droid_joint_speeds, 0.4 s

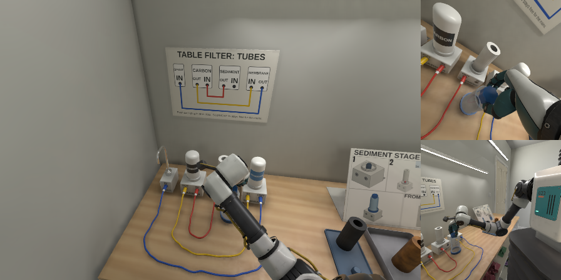R joints 11 26 109 -4 -97 53, 444 -427 156, 0 0 -100, 60 -80 0, 36, tips 15 23 124, 24 74 125, 6 74 125, -10 41 63, -21 39 57. Torso joints 422. Base. Head -36 33. Camera 66 -57 725, 68 -49 -55, -58 -81 0

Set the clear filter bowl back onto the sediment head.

[0.07, 0.32, 0.28, 0.47, -0.17, -0.18, 0.78, 0.002, 0.006, -0.004, -0.002, -0.011, -0.003, 0.000, -0.011, -0.001, 0.000, 0.000, -0.007, -0.001, 0.001, -0.006, 0.000, 0.000, 0.000, 0.000, 0.00, 0.00]
